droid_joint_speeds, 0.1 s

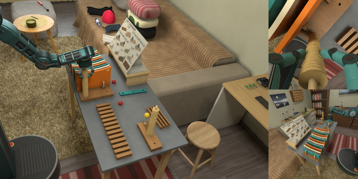R joints 3 29 74 42 -108 90, 528 52 986, 0 1 -100, 16 -99 -1, 34, tips 0 -26 152, 22 13 152, -21 12 152. Torso joints 832. Base. Camera 237 -1200 2014, 36 66 -66, 91 -39 11

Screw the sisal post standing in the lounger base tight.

[-0.03, -0.40, 0.67, -0.34, 0.97, 1.59, 0.88, 0.000, -0.014, 0.011, 0.019, 0.011, 0.014, -0.019, 0.011, 0.015, 0.001, 0.000, 0.000, 0.00]
